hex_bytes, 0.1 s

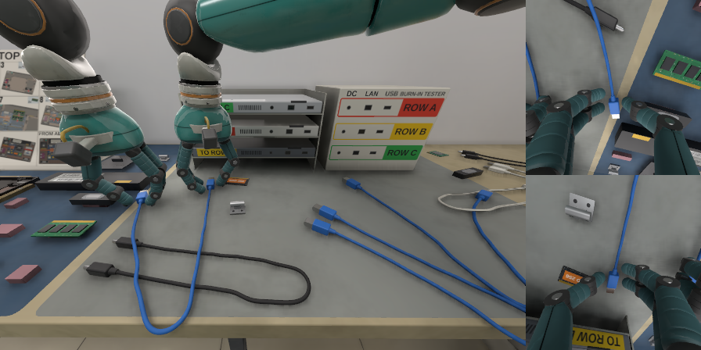R -106 179 303, -8 99 6, -91 -4 -41, 23, tips 0 -20 145, 12 19 147, -12 20 147. L -218 178 252, 2 99 10, -97 5 -23, 23, tips 0 21 145, 12 -19 147, -12 -20 147. Base. Head 0 29. Camera 199, 0 48 88, 100 0 0

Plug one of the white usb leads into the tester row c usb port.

7FF7FF7A8800800800D208008008008008008008008008007FA7FD7A1800800800D15800800800800800800800800800800800800800800
